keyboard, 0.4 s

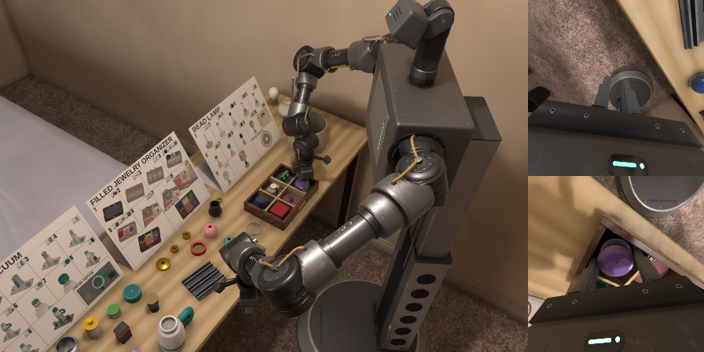R 164 1366 1313, 0 100 0, 19 0 -98, 62. L -31 1278 731, 0 100 0, -1 0 100, 20. Base. Camera 1410, 1 71 70, 100 -1 0

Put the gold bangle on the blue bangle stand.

R> r18
